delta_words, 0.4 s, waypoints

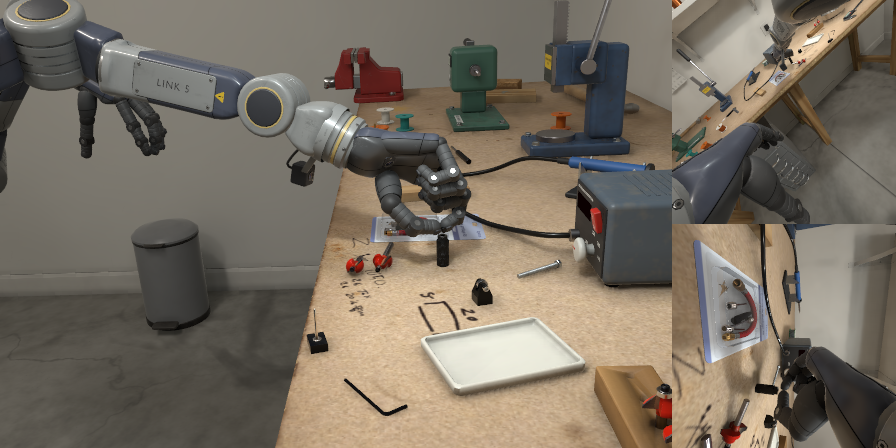R 102 258 653, 38 66 -64, 90 -12 41, 0, tips 17 37 106, 19 53 108, 6 43 72, -10 40 64, -22 39 58. L -356 221 997, 4 100 -8, -95 6 31, 96, tips 15 12 123, 21 -106 124, 4 -106 125, -13 -107 122, -28 -104 102. Camera 298, -2 35 94, 100 7 0

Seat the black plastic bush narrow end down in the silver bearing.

R down 2 tipaway 0t500501500i500499500m500500501r500500500l500500500 L down 2 tipaway 0
